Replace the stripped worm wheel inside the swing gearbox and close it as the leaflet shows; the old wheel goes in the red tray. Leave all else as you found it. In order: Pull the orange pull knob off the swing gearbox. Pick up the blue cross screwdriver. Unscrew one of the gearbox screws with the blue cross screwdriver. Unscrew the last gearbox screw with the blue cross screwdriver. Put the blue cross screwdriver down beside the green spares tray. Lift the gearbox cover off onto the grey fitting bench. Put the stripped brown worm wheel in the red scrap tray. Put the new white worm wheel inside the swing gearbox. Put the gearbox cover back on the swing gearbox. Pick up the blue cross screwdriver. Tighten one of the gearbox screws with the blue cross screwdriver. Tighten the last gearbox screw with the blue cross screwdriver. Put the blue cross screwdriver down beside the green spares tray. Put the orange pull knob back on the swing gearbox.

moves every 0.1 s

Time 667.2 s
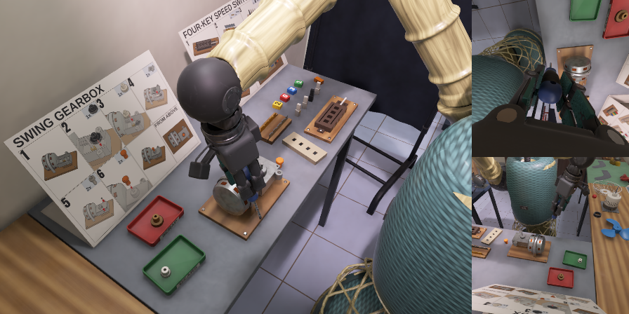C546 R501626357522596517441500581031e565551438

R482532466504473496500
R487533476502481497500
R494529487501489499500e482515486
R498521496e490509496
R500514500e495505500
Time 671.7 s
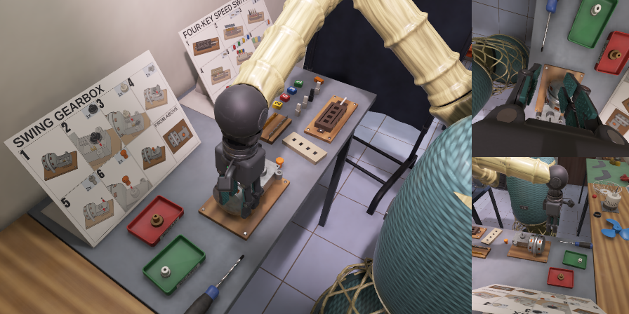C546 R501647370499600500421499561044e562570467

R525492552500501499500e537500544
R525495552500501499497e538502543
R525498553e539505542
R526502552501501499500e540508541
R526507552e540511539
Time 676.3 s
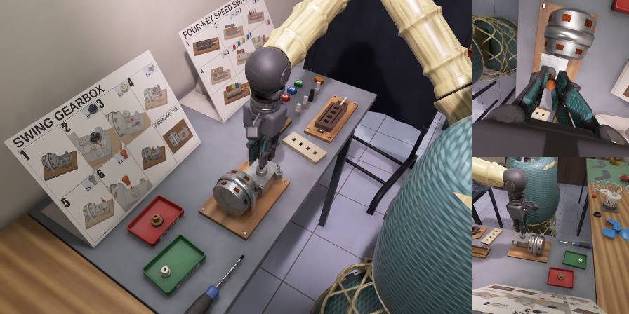C546 R513652403500600500422500563017e586575496

R500501500
R501506500
R501510500
R500507500
hold
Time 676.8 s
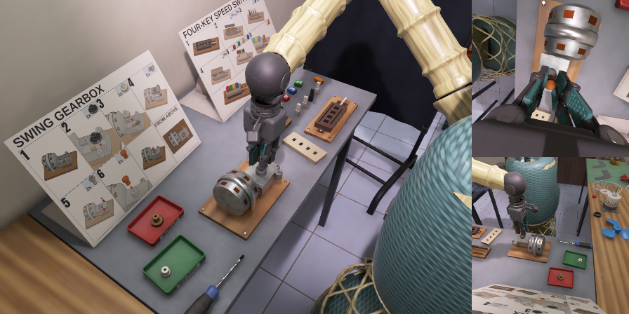C546 R513655403500600500422500563017e586576496

hold
hold
R500503499
R500507499
R500509499
R500509499e497506503
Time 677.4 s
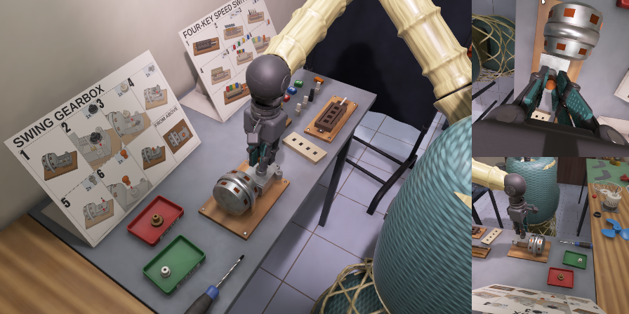C546 R513656403500600500422500563017e585576496

R500510499
hold
hold
R500507499
R499504499
R500501499
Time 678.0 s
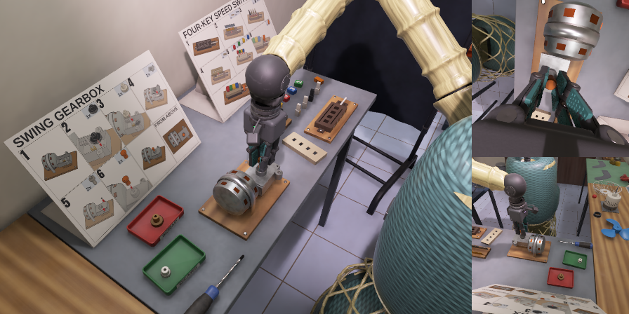C546 R513656403500600500422500563017e585576496

R500498499
hold
R500497499
hold
hold
R499497499500500500533
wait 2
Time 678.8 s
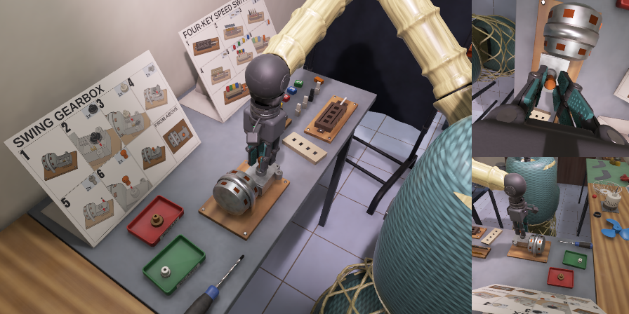C546 R513655403500600500422500563032e585576496

hold
hold
hold
R500494500
R500482500e505495500
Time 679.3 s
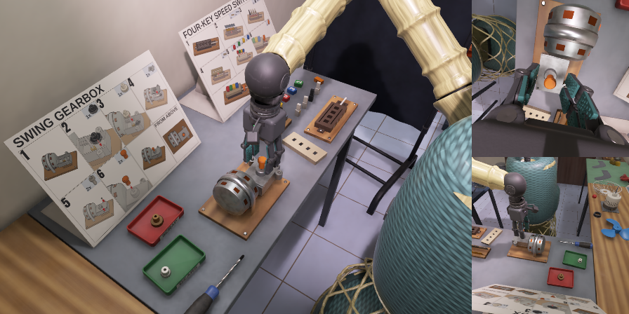C546 R513654403500600500422500563050e586575496

R500470499500500500535e508491499
R500462499e510488496
R500462500500500500540e510487496
R500466500500500500540e508489496
R500477500500500500519e505493497
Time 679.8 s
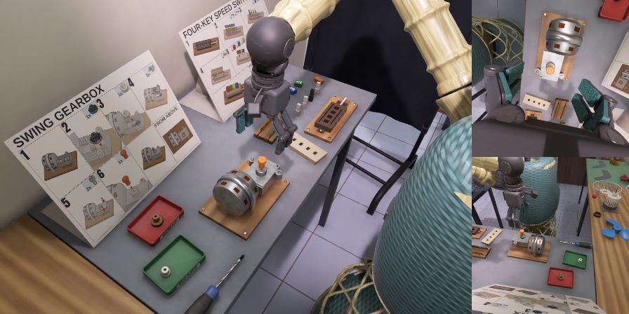C546 R513635403500600500422500563104e591569494

R499490499
hold
hold
hold
hold
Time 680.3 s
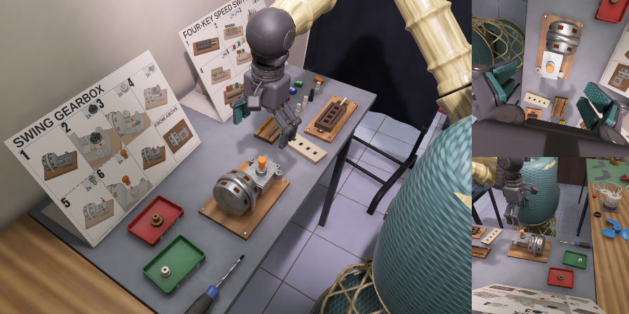C546 R513633403500600500422500563112e591569494

hold
R500500500
hold
hold
hold
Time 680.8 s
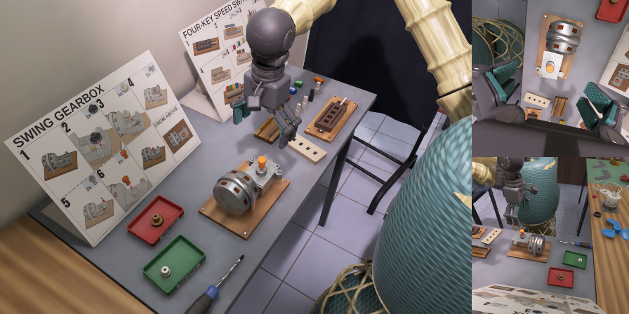C546 R513633403500600500422500563112e591569494

done
